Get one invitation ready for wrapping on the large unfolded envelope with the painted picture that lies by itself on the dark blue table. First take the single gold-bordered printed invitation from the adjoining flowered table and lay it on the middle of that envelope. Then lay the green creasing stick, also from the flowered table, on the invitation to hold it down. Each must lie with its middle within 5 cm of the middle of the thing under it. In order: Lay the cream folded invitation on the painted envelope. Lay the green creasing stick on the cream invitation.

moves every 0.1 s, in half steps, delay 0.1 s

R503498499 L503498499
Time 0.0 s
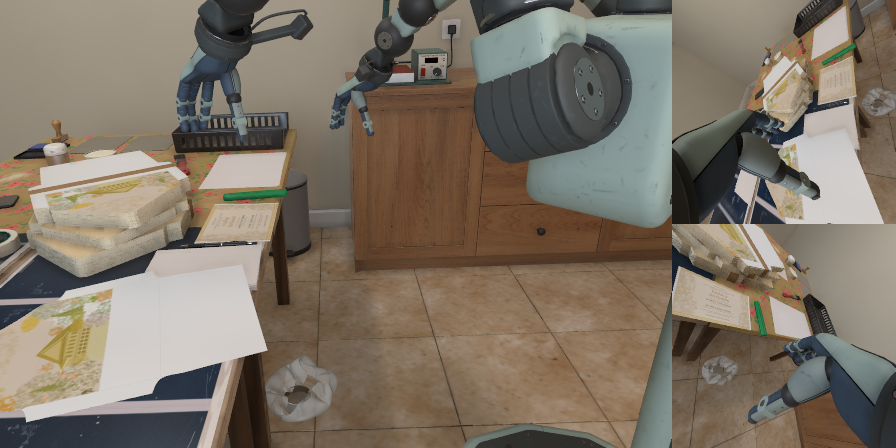C524 R507565503500600501428499570081t513490603i518589604m503590605r489590602e582475474 L463542412500600499572499430081t513510603i518411604m503411605r489410602e536463402

R510498507 L503502506499504502500
R520498517 L503506515496510503500
R532500530 L505514525493516505500
R541500539 L505518534492520507500
R548498547 L505522543491526509500
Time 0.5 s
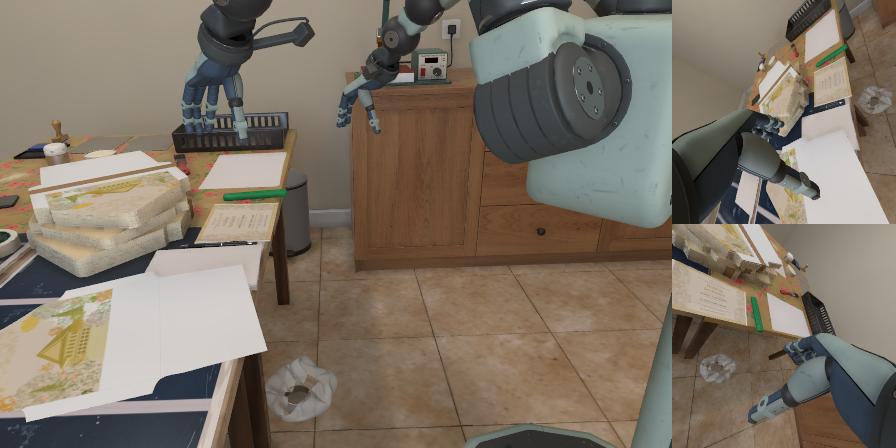C524 R513565509500600501428499570081t513490603i518589604m503590605r489590602e586474477 L463545417497600495564498423081t513510603i518411604m503411605r489410602e536465405

R554498553 L506526550488530510500
R557500555 L505530552486532509500
R557500555 L504530554487534511500e489516521
R549498548 L506530553487534511500e487508507
R541498537 L506528550487534511500e485504499
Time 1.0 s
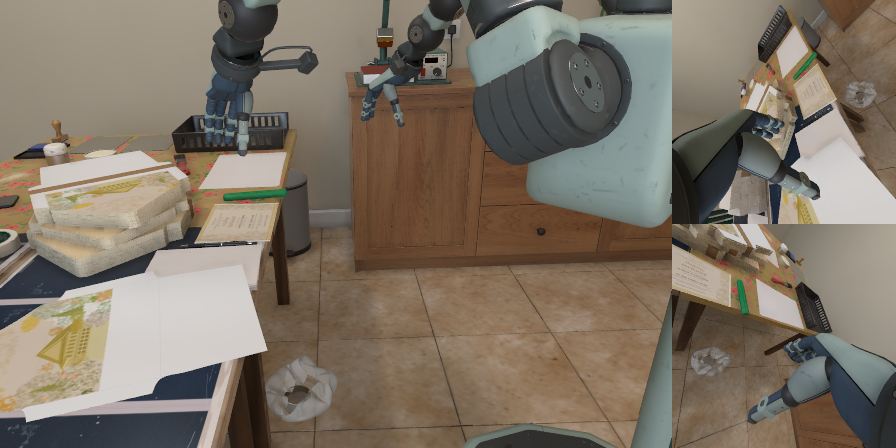C524 R527565523500600501428499570081t513490603i518589604m503590605r489590602e597472486 L463553430485598486539493408081t513510603i518411604m503411605r489410602e533469411

R533498528 L506530550488534510500e481508502
R523498521 L505530552488534510500e482514509
R514500512 L502532553486532511500e481514510
R505500503 L503530551487532511500e478512507
L506530550487534511500e478516511
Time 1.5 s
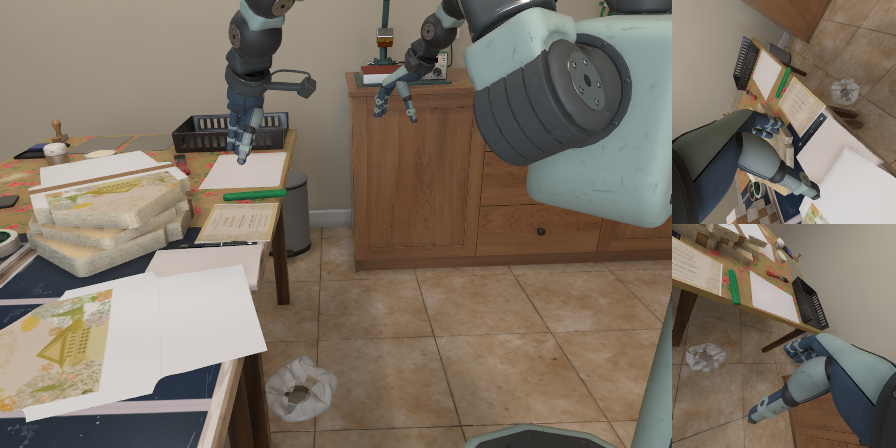C524 R532565528500600501428499570081t513490603i518589604m503590605r489590602e601472489 L463562444471594481510483402081t513510603i518411604m503411605r489410602e529471412

L506530550487534511500e478520516
L505530552488534510500e480526521
L505530552488534510500e482530527
L506530550487532511500e481530524
L504530549487532511500e484532526
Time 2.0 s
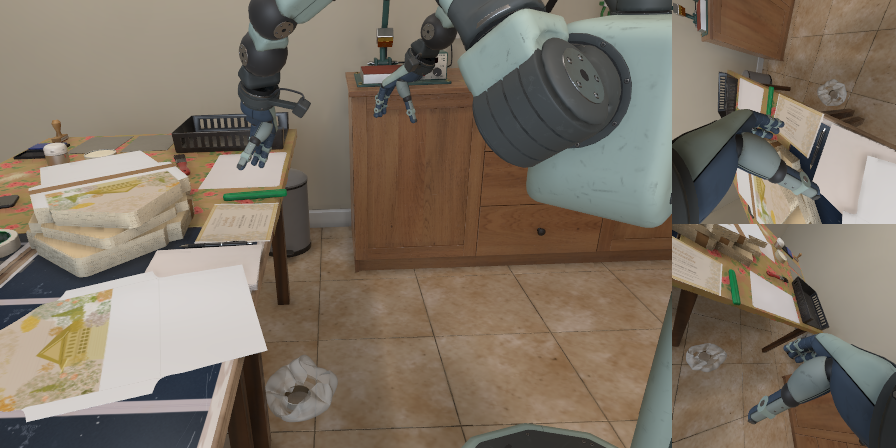C524 R532565528500600501428499570081t513490603i518589604m503590605r489590602e601472489 L463570459456588481481470407081t513510603i518411604m503411605r489410602e524477418

L504530549487534511500e482536527
L504530549486534511500e480536526
L504530549488532510500e483540527
L504532549488534510500e484542526
L505532547487534511500e484544526
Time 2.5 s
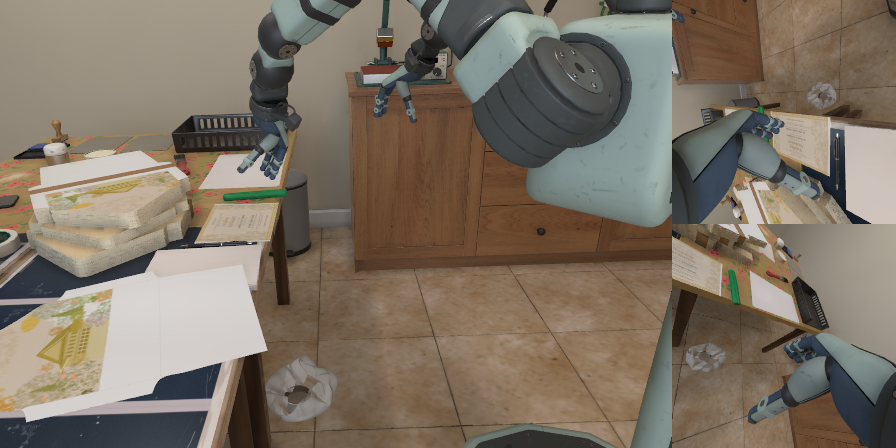C524 R532565528500600501428499570081t513490603i518589604m503590605r489590602e601472489 L463579474442580487454455423081t513510603i518411604m503411605r489410602e521487424

L503530547487534511500
L504530549487534511500
L504530549487534511500
L504530549487534511500
L503530547488532510500
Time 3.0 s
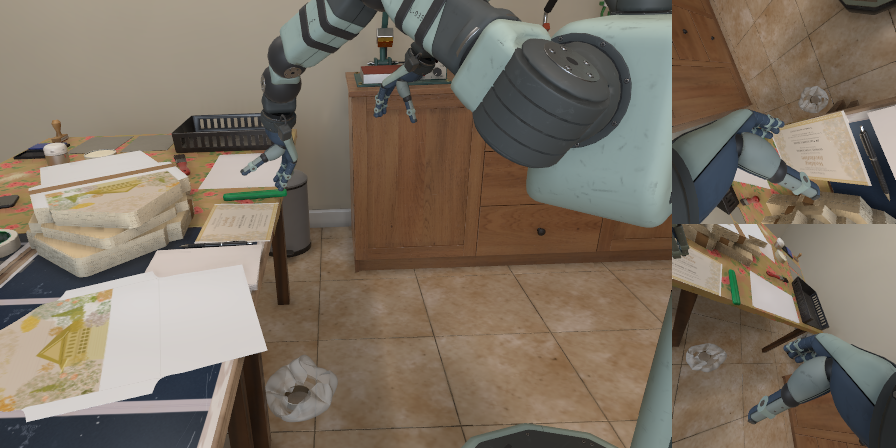C524 R532565528500600501428499570081t513490603i518589604m503590605r489590602e601472488 L463587487433574496440442445081t513510603i518411604m503411605r489410602e519500432

R501498498 L502532544488532510500
L502534539487534511500
L502540530487534511500
L502546517487534511500
L503552506488532510500
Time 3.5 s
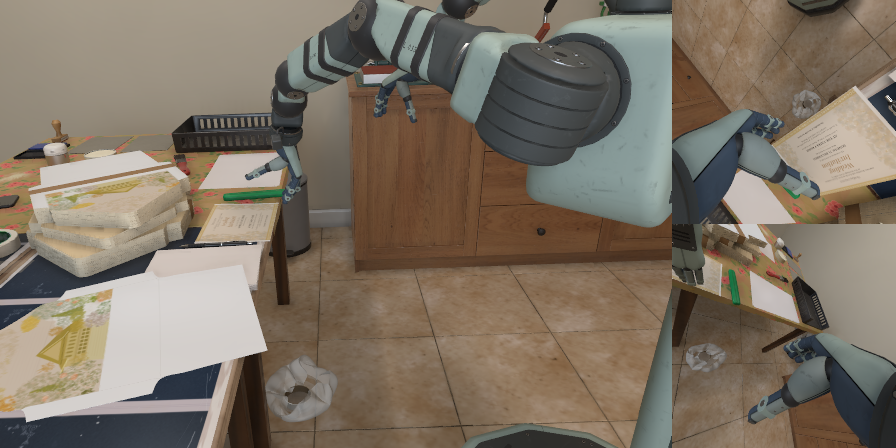C524 R532565528500600501428499570081t513490603i518589604m503590605r489590602e601472488 L463599497427567511432430476081t513510603i518411604m503411605r489410602e518516437

L503554499488532510500
L500550496489528508500
L500540496492522507500
L501530494495516506500
L503520495495512504500
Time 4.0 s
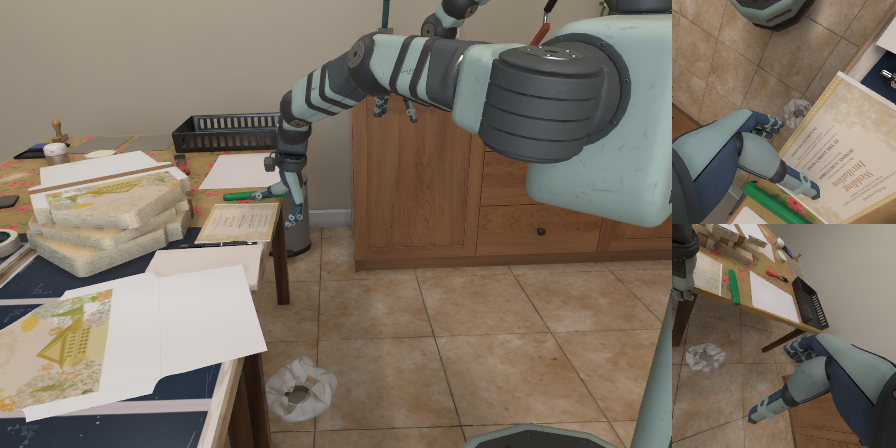C524 R532565528500600501428499570081t513490603i518589604m503590605r489590602e601472488 L463610497426564521434425496081t513510603i518411604m503411605r489410602e518527438

L504510497496508503500
hold
hold
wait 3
R502496496 L501496494
hold
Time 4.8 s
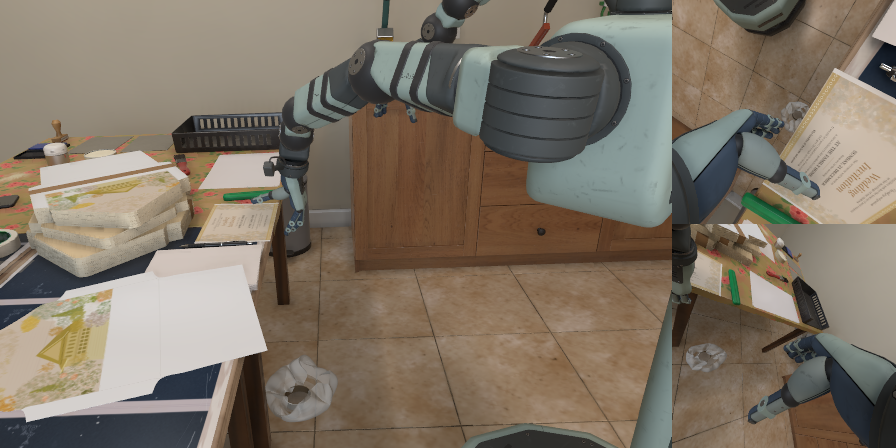C524 R532565528500600501428499570081t513490603i518589604m503590605r489590602e601472488 L463611497426564522434424499081t513510603i518411604m503411605r489410602e518529438

L503496495
hold
hold
L502500496
L500512496
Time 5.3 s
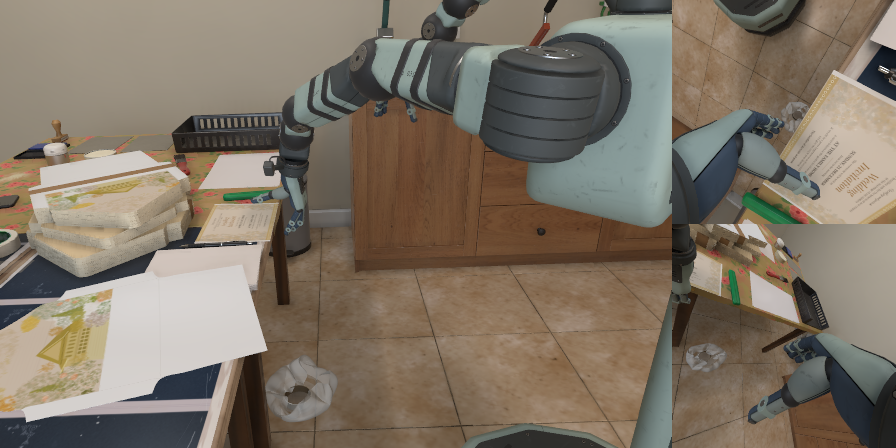C524 R532564528500600501428499570081t513490603i518589604m503590605r489590602e601472488 L463611497426564522434424499081t513510603i518411604m503411605r489410602e518528438

L499524493
L497534489500502500500
L496536491502504501500
L497532492
L499522493
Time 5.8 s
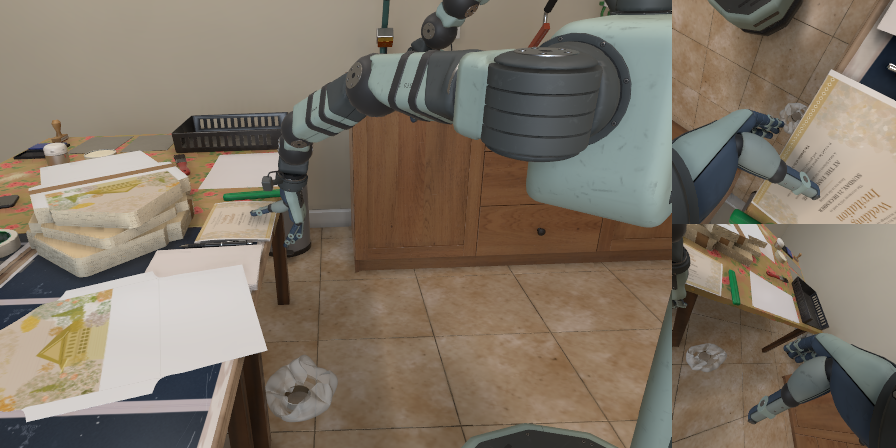C524 R532564528500600501428499570081t513490603i518589604m503590605r489590602e601472488 L462619496427564524435424500081t513510603i518411604m503411605r489410602e516535437

L500510496
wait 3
Lt501497501
L503500495
L513500496t501496501
L524498497
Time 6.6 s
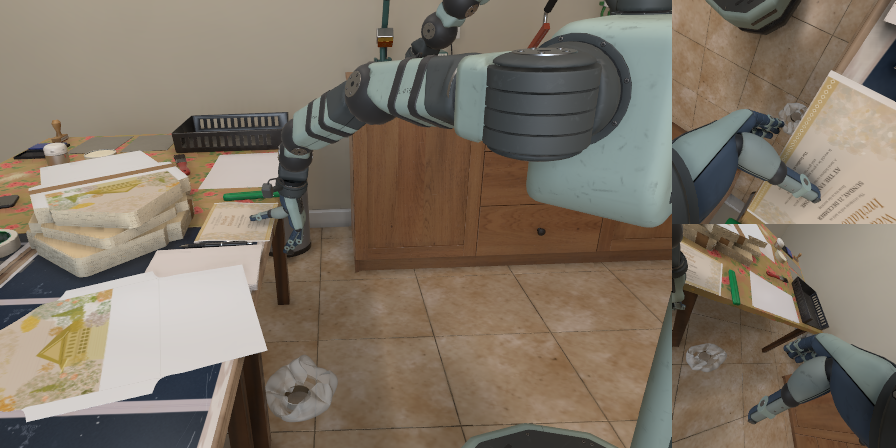C524 R532564528500600501428499570081t513490603i518589604m503590605r489590602e601472488 L463621495426563524435424500081t512513602i518411604m503411605r489410602e517536437

L537498499t501495502
L542500497
L537500499t501495502e512476508
Re497502501 L529496497t501494502e500474500
L516486495e498474499
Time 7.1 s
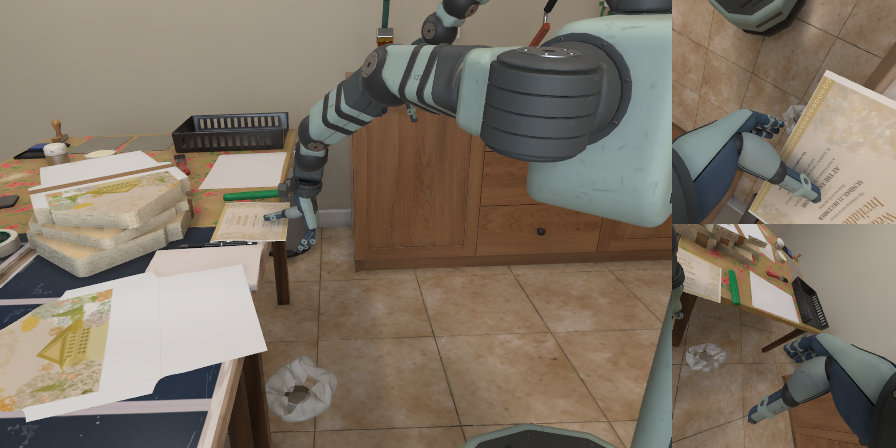C524 R532564528500600501428499570081t513490603i518589604m503590605r489590602e601472488 L471621495426563524435424500081t513512603i518411604m503411605r489410602e522528440

L506476497t501494502e498480499
L501480498t500498501e495488497
L501490498t500502499
Lt499504499
hold
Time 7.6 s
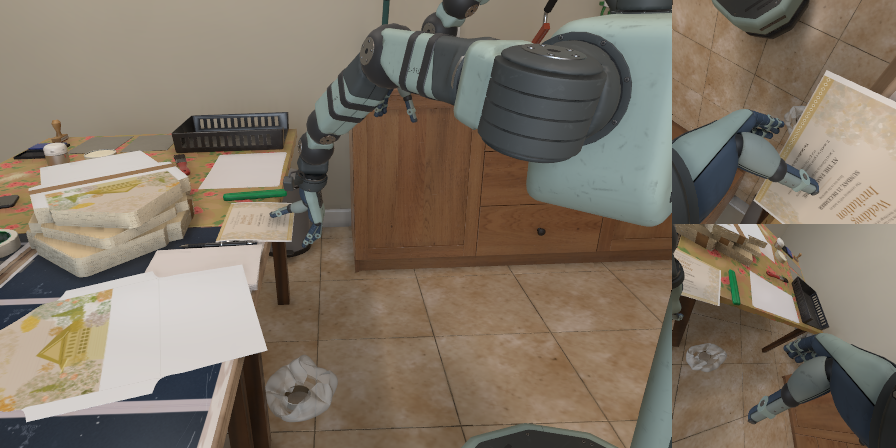C524 R532564528500600501428499570081t513490603i518589604m503590605r489590602e601472488 L472618495427563524435424500081t513509604i518411604m503411605r489410602e522524440

hold
hold
L498494499501500507500t500492501i500503501m500503500r500504500
L496490498500500513500t500488501i500507501m500507500r500507500e510496503
L495486497500500518500t500487501i500510501m500510500r500510500e508492502
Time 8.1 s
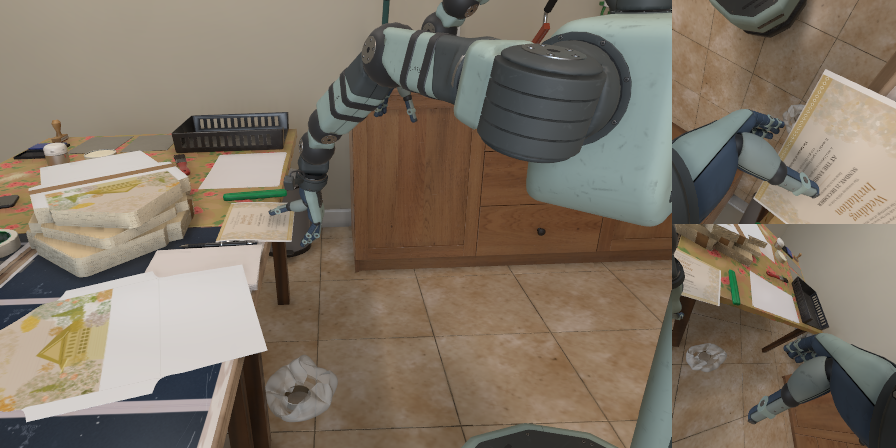C524 R532564528500600501428499570081t513490603i518589604m503590605r489590602e601472488 L472617495424560524438421500077t513504604i518414605m503414605r490414602e524523441

L493484496500500522500t500488500i500510500m500511500r500510500e504494502
L495486497501500523500t500489500i500510500m500511500r500511500e500496500
L495486497500498522500t500488500i500510500m500511500r500511500e504504502
L495488497500498518500t500488500i500511500m500511500r500511500e504504500
L497492496500500513500t500495500i500511500m500511500r500511500e504504500
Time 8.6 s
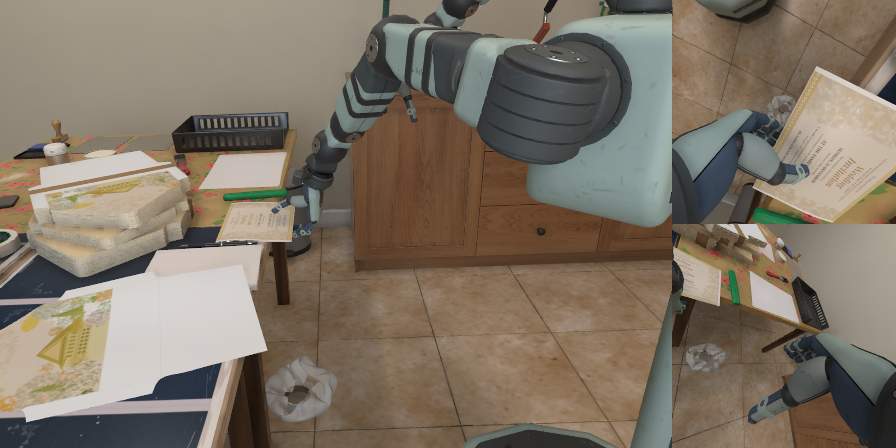C524 R532564528500600501428499570081t513490603i518589604m503590605r489590602e601472488 L470613495414544524454411500042t513486605i518431606m503431605r490431602e525521441

L497494496500500509500t500497500i500510500m500511500r500510500e501504498
Lt500497500i500505500m500505500r500505500
Li500504500m500504500r500504500
Lt500499500i500501500m500501500
Lt500497499i500504499m500502499
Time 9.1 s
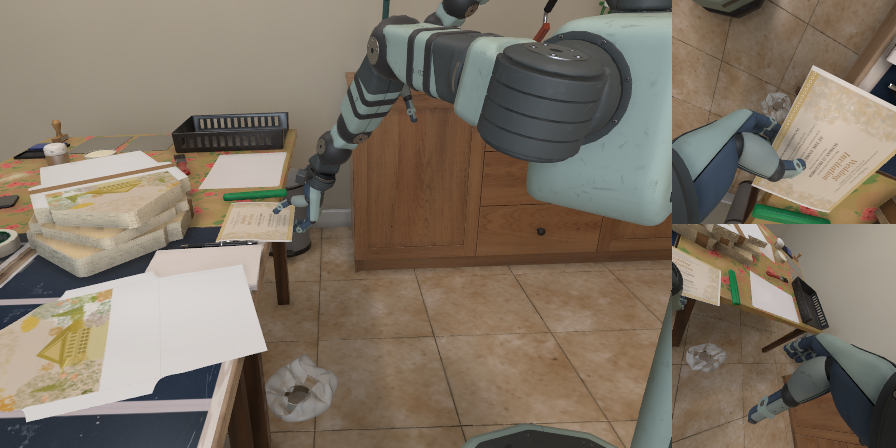C524 R532564528500600501428499570081t513490603i518589604m503590605r489590602e601471488 L469612495412541524458409500026t513480604i518442605m504441605r490441602e525521441

Lt500499500i500501500m500501500
Lt500496500i500503500m500504500r500503500
Li500504500m500504500r500505500
Lt500496500i500505500m500505500r500505500
Lt500496500i500505500m500505500r500505500
Lt500496500i500505500m500504500r500505500
Lt500496500i500505500m500505500r500505500
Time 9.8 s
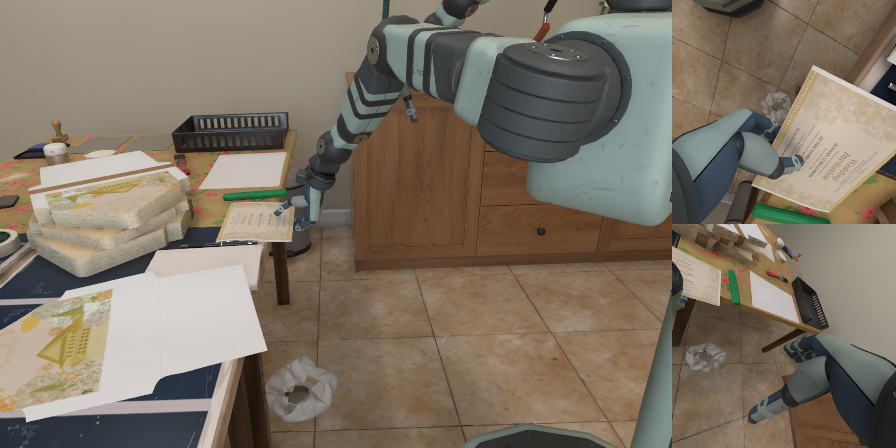C524 R532564528500600501428499570081t513490603i518589604m503590605r489590602e601471488 L469612495412541524458409500015t513476604i518448605m504448605r490447602e525521441

Lt500496500i500505500m500505500r500505500
Lt500496500i500505500m500505500r500505500
Lt500496500i500506500m500505500r500505500
Lt500496500i500506499m500505500r500506500
Lt500495500i500507498m500505500r500506500
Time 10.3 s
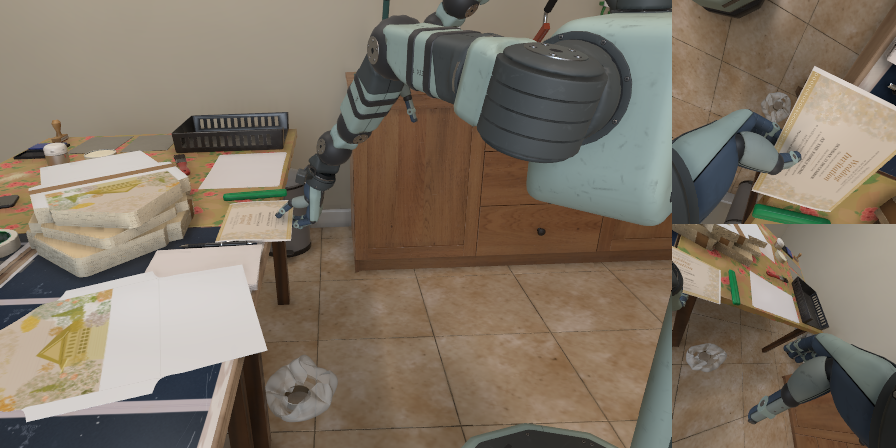C524 R532564528500600501428499570081t513490603i518589604m503590605r489590602e601471488 L469612495412541524458409500001t513469605i518457606m504456605r489456603e525521441

Lt500495500m500505500r500506500
Lt500494500m500505500
Lt500496499i499501500m500501499
Lt500489496i499505498m500503498
Lt501483494i499509496m500505497
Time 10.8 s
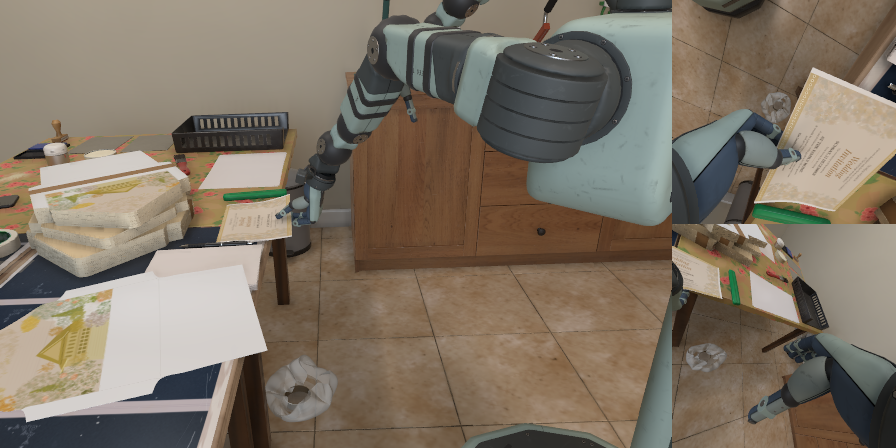C524 R532564528500600501428499570081t513490603i518589604m503590605r489590602e601471488 L469612495412541524458409500000t513469606i518457606m503459606r489461603e525521441

Lt502481493i499511496m501506497
hold
hold
hold
L502494496
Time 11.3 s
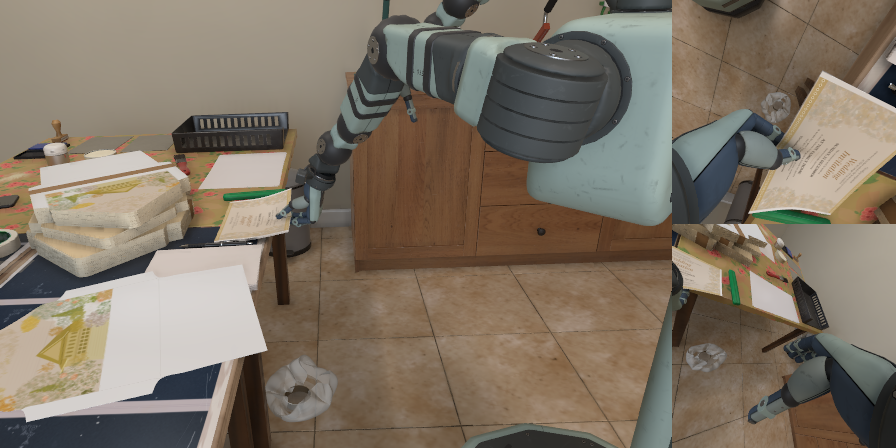C524 R532564528500600501428499570081t513490603i518589604m503590605r489590602e601471488 L469612495412541524458409500000t513468605i518457606m504460606r489462603e525521441

L504486497
L505472498e495480493
L506458497e489470490
L506446497e491460486
L511434497e489456486
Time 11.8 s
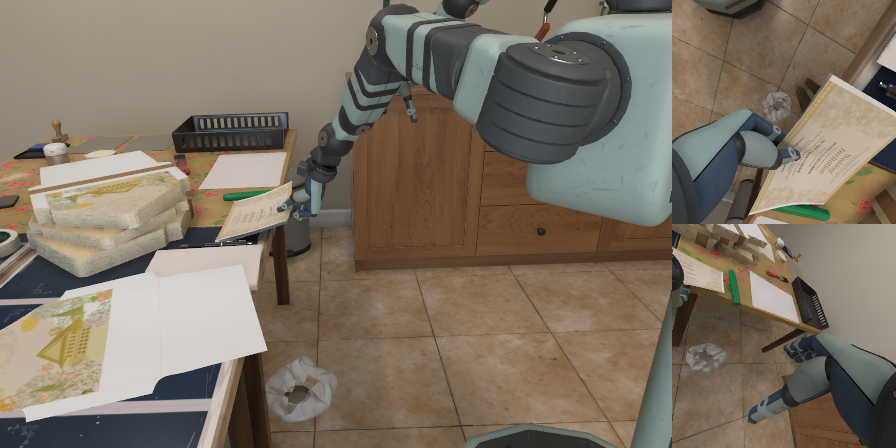C524 R532564528500600501428499570081t513490603i518589604m503590605r489590602e601472488 L470605495412541524458409500000t513468605i518457606m504459606r489462603e524514439

L513430498e490456484
L511436497e500458487
L508456497
L505478498
hold
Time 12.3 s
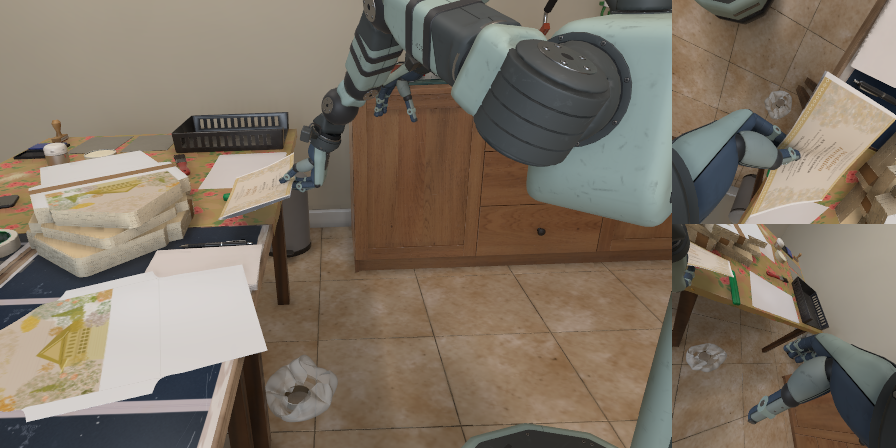C524 R532564528500600501428499570081t513490603i518589604m503590605r489590602e601472488 L473591495412541524458409500000t513468605i518457606m504459606r489462603e524504436

hold
L499500497
hold
hold
L498500499
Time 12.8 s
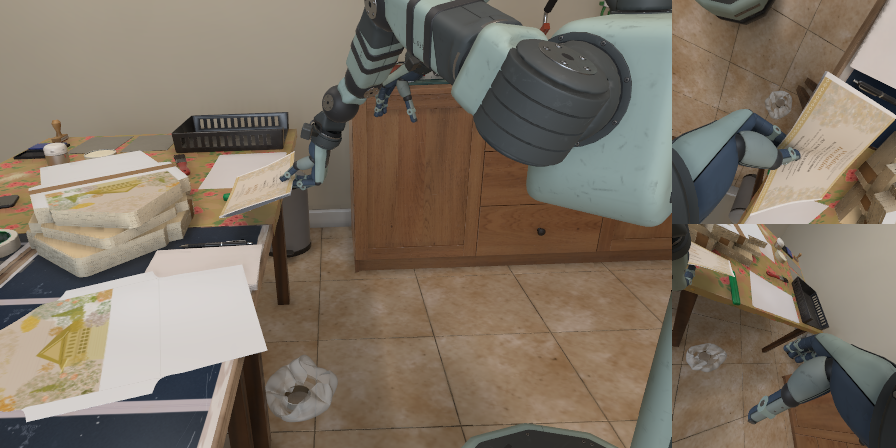C524 R532564528500600501428499570081t513490603i518589604m503590605r489590602e601472488 L473591495412541524458409500000t513468605i518457606m504459606r489462603e524504436

hold
hold
hold
L491496473502498501500
L482494448502496501500
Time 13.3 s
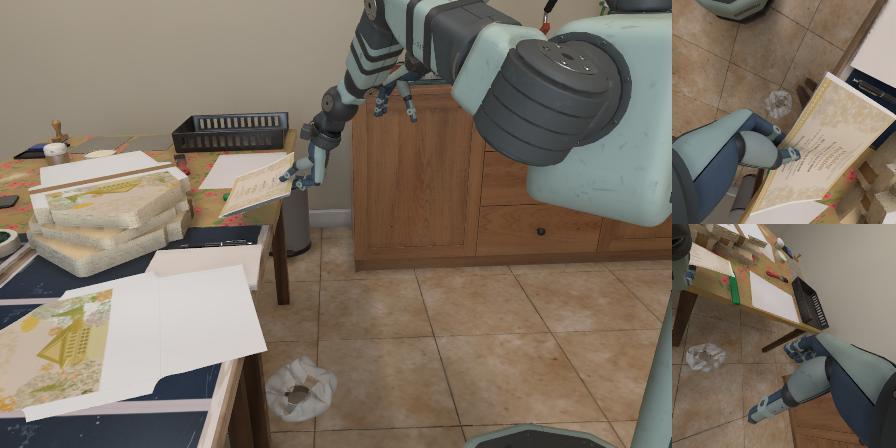C524 R532564528500600501428499570081t513490603i518589604m503590605r489590602e601472488 L472591493412541523458409500000t513468605i518457606m504459606r489462603e523503436

L472492427500494500500
L469492416500492500500
L465492407500490500500
L463492402500490500500e461468453
L463492402500490500500e460470450
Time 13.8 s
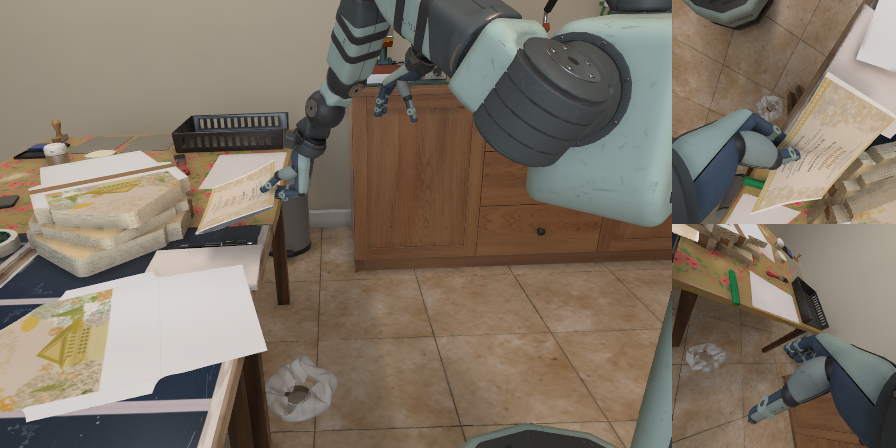C524 R532564528500600501428499570081t513490603i518589604m503590605r489590602e601472488 L464589471410541517458409496000t513468605i518457606m504459606r489462603e515492425

L463492402500490500500e463472449
L461492401500490500500
L460494403500490500500
L456498403500490500500
L453502404498492499500
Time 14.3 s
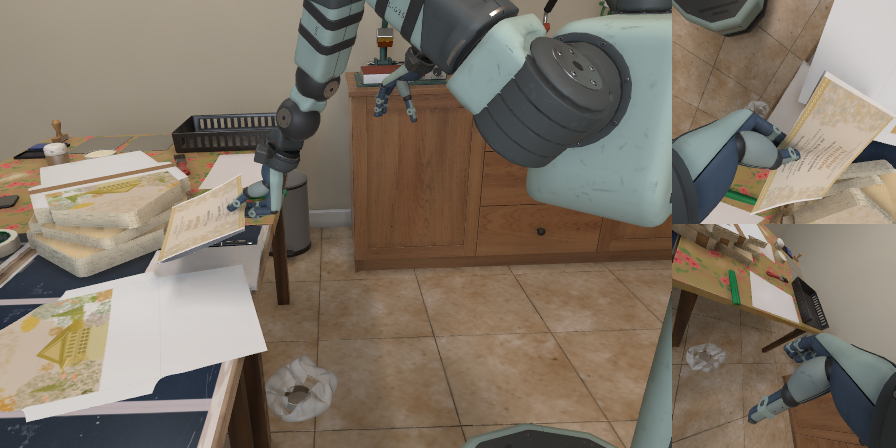C524 R532564528500600501428499570081t513490603i518589604m503590605r489590602e601472488 L453588445409541509458409492000t513468605i518457606m504459606r489462603e506486411

L452504405500492500500
L451506407499490502500e463502445
L451506407499490502500
L451506407500492500500
L451506407500492500500
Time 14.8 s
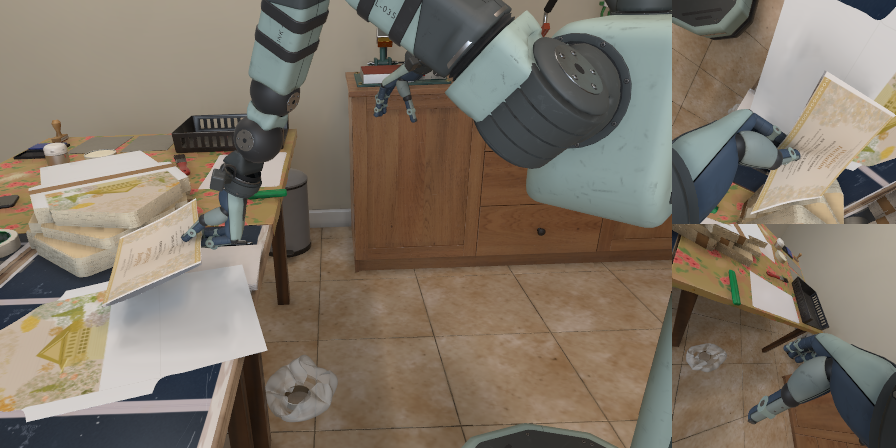C524 R532564528500600501428499570081t513490603i518589604m503590605r489590602e601472488 L440590419409541501459409489000t513468605i518457606m504459606r489462603e497485396

L453510408500490500500
L462526422502492496500
L470546440503494490500
L484556465504496488500e465546475
L498554487504500488500
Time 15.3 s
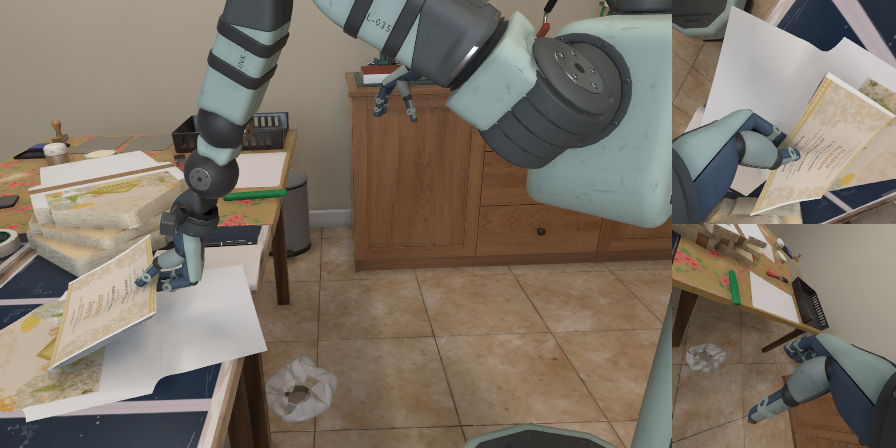C524 R532564528500600501428499570081t513490603i518589604m503590605r489590602e601472488 L431599401412547496454412485000t513468605i518457606m504459606r489462603e489492384

L504540497503500490500
L504526500501500494500
L504512500
hold
L503498499
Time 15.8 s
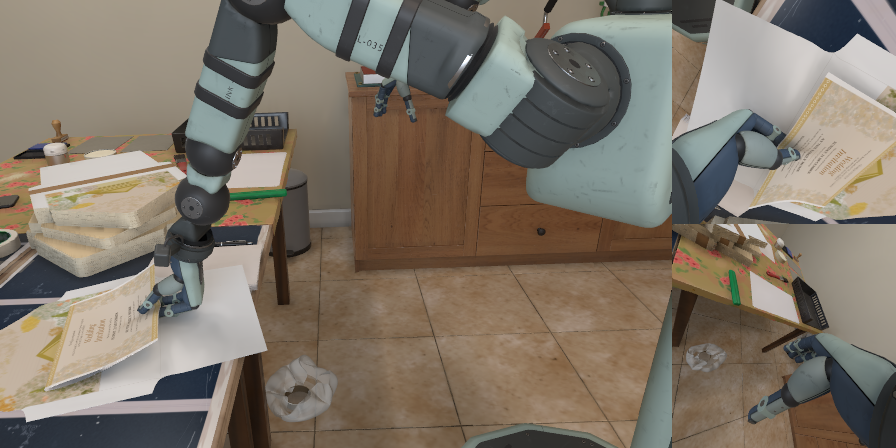C524 R532564528500600501428499570081t513490603i518589604m503590605r489590602e601472488 L432606401414551497450415484000t513468605i518457606m504459606r489462603e487497384

hold
hold
hold
L504498502
hold
L504498502
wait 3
L503490499502500496500t501485494i499507497m499503498r500497500
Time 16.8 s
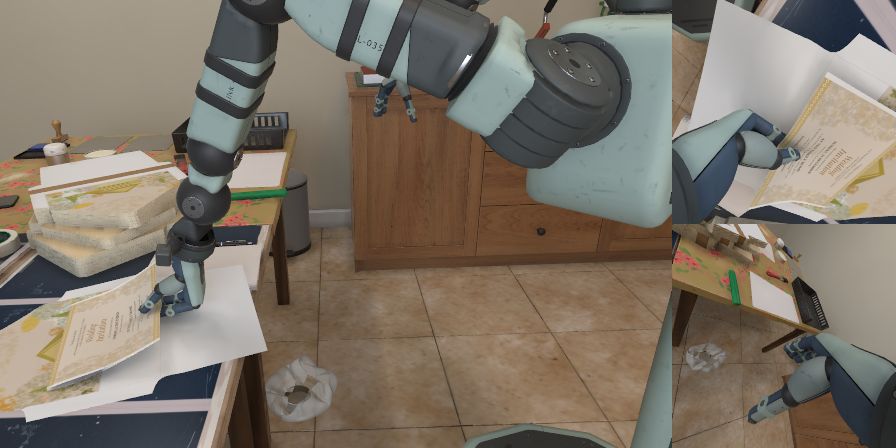C524 R532564528500600501428499570081t513490603i518589604m503590605r489590602e601472488 L432606401414551497450415484000t513468605i518457606m504459606r489462603e487497385

L503484499504500493500t500500499i500493501m499490501r499490501
L499484497503500490500t500516500i500480501m499481501r498476502
L495488497505500487500t500523500i499476500m500477501r500472500
L495490497507500483500i499480499m500485499r500480499
L496490498508500477500t500511499m500489498r502490498e498502495
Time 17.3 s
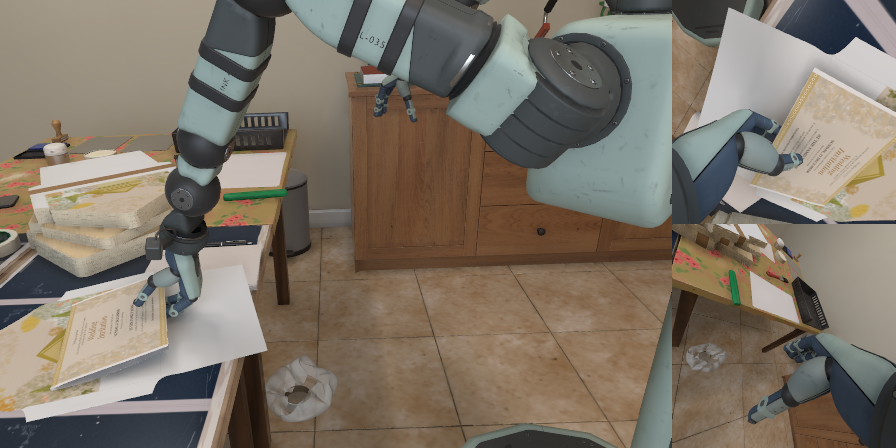C524 R532564528500600501428499570081t513490603i518589604m503590605r489590602e601472488 L431604401419559499442420481032t513483605i518438606m503439607r488437604e487496380

L501492498507500474500i500496499m500494499r501497499e496506498
L504494500509502473500e495510497
L508498502510500472500
L510500503508500471500
L514500503508500472500
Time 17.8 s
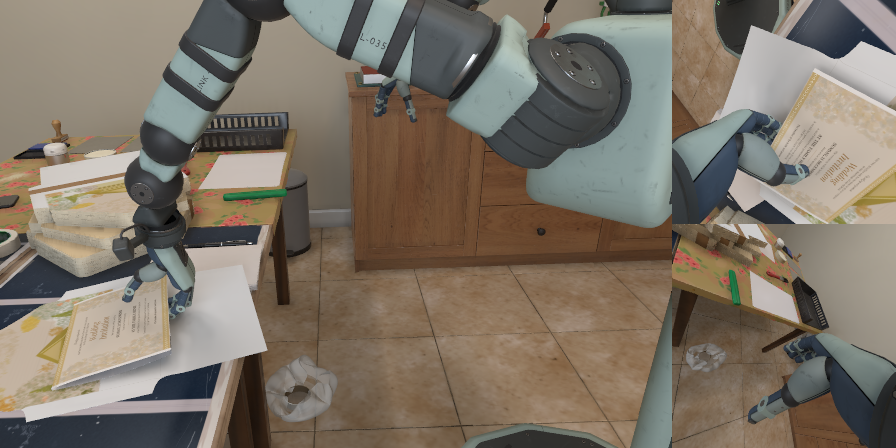C524 R532564528500600501428499570081t513490603i518589604m503590605r489590602e601472488 L432604402438578505423441475046t513490604i517431605m503432605r490431602e486498378

L519500503509500473500
L520500506509500473500
L520498506509500473500
L522492505509500473500
L522480505508500475500
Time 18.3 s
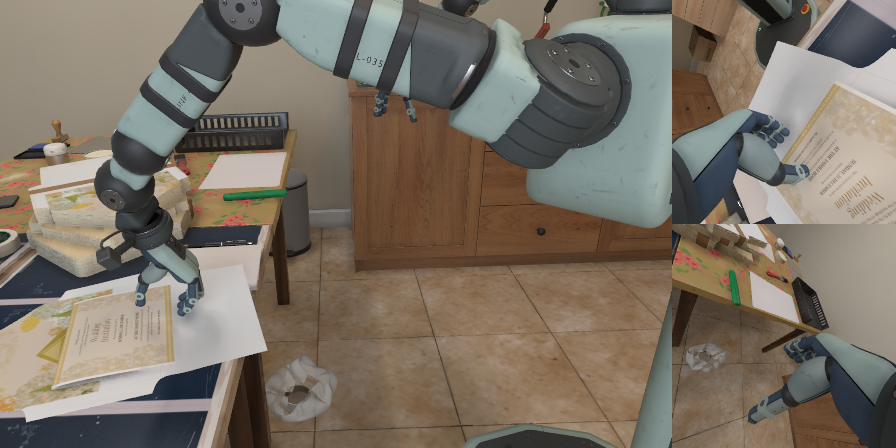C524 R532564528500600501428499570081t513490603i518589604m503590605r489590602e601472488 L438604403460591512411465471046t513490604i517431605m503432605r490431602e483503373

L518456505508500477500
L514438503506500480500
L508452502504500488500
L504482500
hold
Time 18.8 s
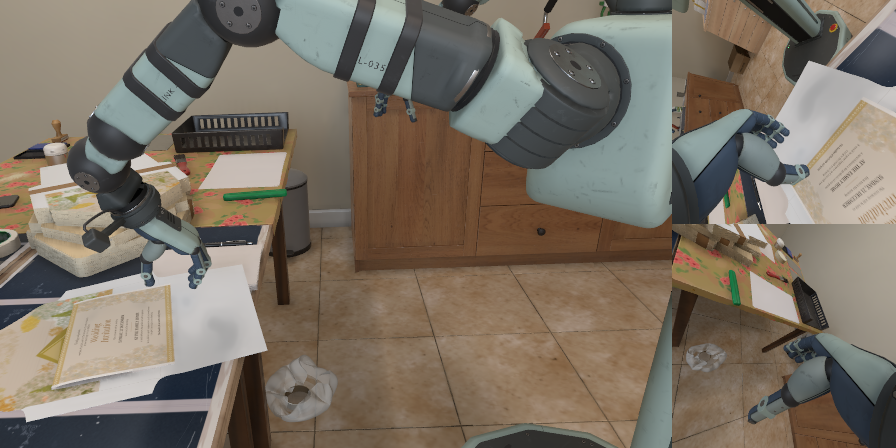C524 R532564528500600501428499570081t513490603i518589604m503590605r489590602e601472488 L441594404473595517407479469046t513490604i517431605m503432605r490431602e484501370

hold
hold
hold
Lt500502501i500497501m500504499r500501500
Lt500508501i498491501m501515491r500513496
Lt500515500i496485500m501527476r501529481
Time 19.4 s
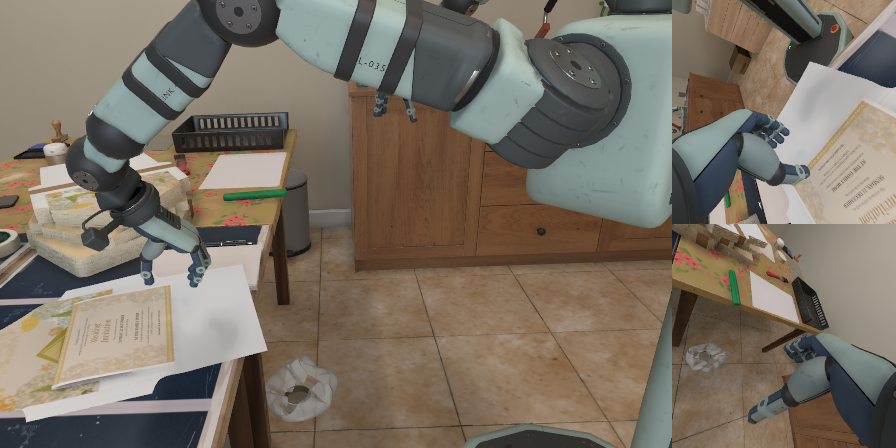C524 R532564528500600501428499570081t513490603i518589604m503590605r489590602e601472488 L441595404473595517407479469048t513493605i517427606m503437603r490435602e484501370

Lt500517498i496484498m502526464r502531465
Lt500513498m501514470r502520459
Lm501505485r501508476
Lm500502494
Lm500501496r500500496
